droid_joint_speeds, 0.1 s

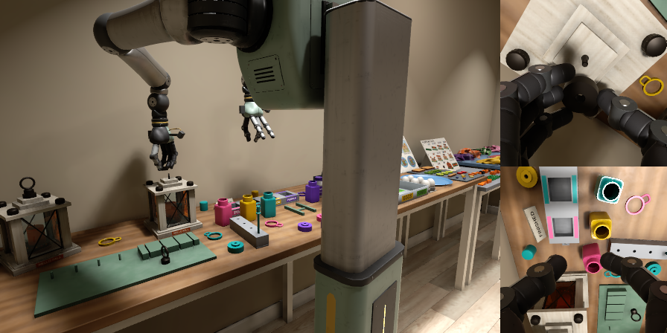R joints 114 40 -119 116 -71 11 -13, 478 -203 330, -1 0 -100, -100 7 1, 29, tips 0 -24 145, 23 102 129, 0 23 146, -23 101 131. L joints 95 19 -112 74 -71 10 85, 612 131 243, 0 0 -100, -48 88 0, 29, tips 0 21 144, 23 -16 145, 0 -25 147, -23 -16 145. Torso joints 927. Base. Camera -397 569 426, 74 -64 -18, -66 -75 -2

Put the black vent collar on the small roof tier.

[0.00, 0.00, 0.00, 0.00, 0.00, 0.00, 0.00, 0.76, 0.000, 0.000, 0.000, 0.000, 0.000, 0.000, 0.000, 0.000, 0.000, 0.000, 0.000, 0.000, 0.00, 0.00, 0.00, 0.00, 0.00, 0.00, 0.00, 0.89, 0.000, 0.000, 0.000, 0.000, 0.000, 0.000, 0.000, 0.000, 0.000, 0.000, 0.000, 0.000, 0.000, 0.000, 0.000, 0.00]
